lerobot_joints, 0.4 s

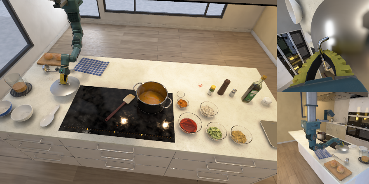R joints -15 13 50 39 -11 -52 105, 657 78 1000, 78 5 -63, -63 -3 -78, 0. Torso joints 345. Base. Camera 1525 845 1985, -66 -8 -75, -13 99 1
{"j1.pos": -15.0, "j2.pos": 12.6, "j3.pos": 50.1, "j4.pos": 39.2, "j5.pos": -11.3, "j6.pos": -51.7, "j7.pos": 104.5, "grip.pos": 0, "t1.pos": 345.1, "forward.pos": 0.0, "left.pos": 0.0, "turn_left.pos": 0.0}

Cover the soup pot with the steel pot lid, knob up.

{"j1.pos": -15.0, "j2.pos": 16.5, "j3.pos": 56.1, "j4.pos": 40.6, "j5.pos": -10.0, "j6.pos": -63.1, "j7.pos": 102.0, "grip.pos": 1, "t1.pos": 345.2, "forward.pos": 0.0, "left.pos": -0.1, "turn_left.pos": 0.0}
